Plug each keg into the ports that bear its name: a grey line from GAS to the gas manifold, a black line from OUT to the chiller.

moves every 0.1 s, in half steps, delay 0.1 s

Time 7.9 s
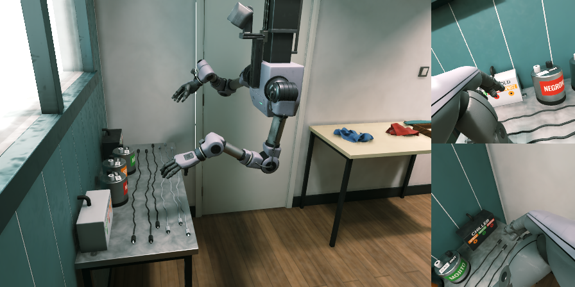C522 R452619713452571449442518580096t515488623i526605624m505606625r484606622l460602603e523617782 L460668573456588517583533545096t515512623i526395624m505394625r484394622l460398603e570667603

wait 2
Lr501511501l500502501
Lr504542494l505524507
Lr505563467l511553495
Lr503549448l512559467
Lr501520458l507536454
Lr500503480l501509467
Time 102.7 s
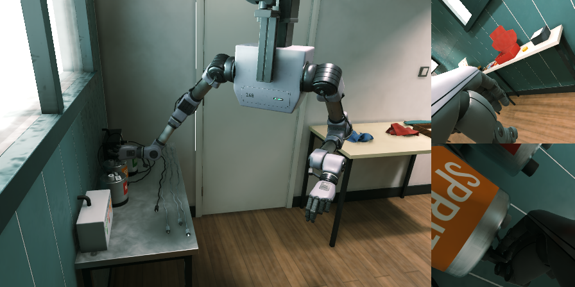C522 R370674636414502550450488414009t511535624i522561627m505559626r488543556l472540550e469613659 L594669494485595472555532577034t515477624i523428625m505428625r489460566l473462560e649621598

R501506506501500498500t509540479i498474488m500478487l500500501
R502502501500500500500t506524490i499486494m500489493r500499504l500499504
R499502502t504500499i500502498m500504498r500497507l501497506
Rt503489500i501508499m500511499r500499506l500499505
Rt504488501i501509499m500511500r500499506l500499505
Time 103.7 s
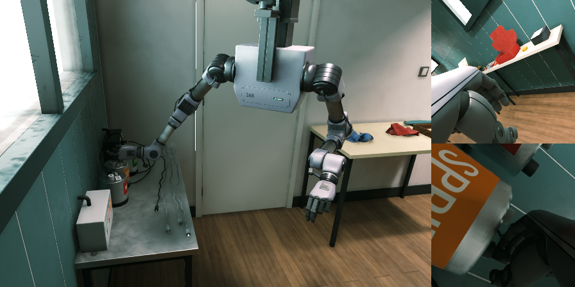C522 R370674636414502550450488414031t515524624i523570625m505570625r489540566l473538559e469613659 L594669494485595472555532577034t515477624i523428625m505428625r489460566l473462560e649621598

R544494475497502498500
R567492461493504496500t500497500i500503500
R580490451488506493500
R579492448482508487500
R568494451477512483500
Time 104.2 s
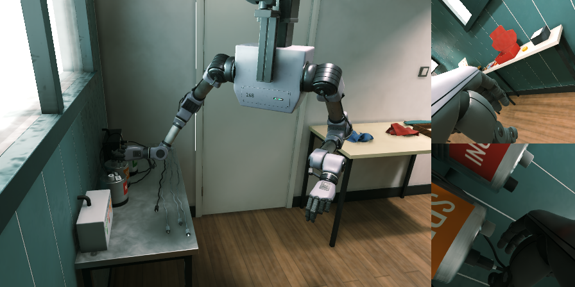C522 R385672628415509553447484417039t515520624i523574625m505574625r489540566l473538559e477612665 L594669494485595472555532577034t515477624i523428625m505428625r489460566l473462560e649621598

R559496454472514480500
R553500457472516480500
R550500461473514479500
R550500461473514479500
R550500461471514479500
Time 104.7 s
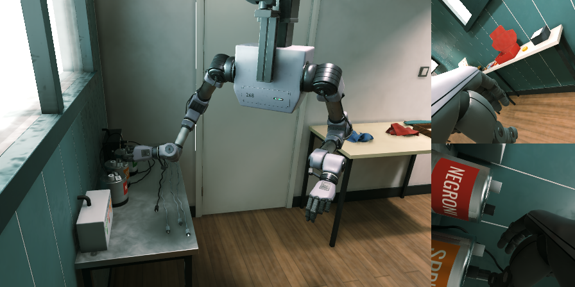C522 R400672616427537557433477429039t515520624i523574625m505574625r489540566l473538559e485615666 L594669494485595472555532577034t515477624i523428625m505428625r489460566l473462560e649621598

R546504460472516480500
R546506460471516479500
R544510459472514478500
R542514460473514479500
R539518461472516480500
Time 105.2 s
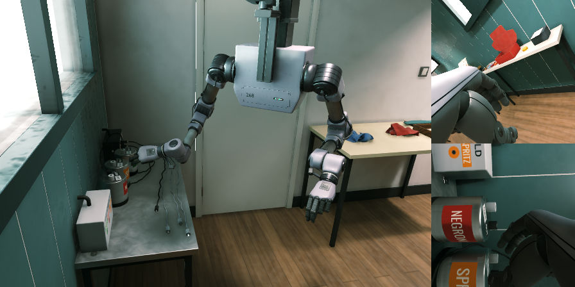C522 R413675606444563553420475445040t515520624i523574625m505574625r489540566l473538559e493621662 L594669494485595472555532577034t515477624i523428625m505428625r489460566l473462560e649621598

R538522458472516480500
R537526459472514478500
R534528460472514478500
R532532461471514479500
R530536460472514480500
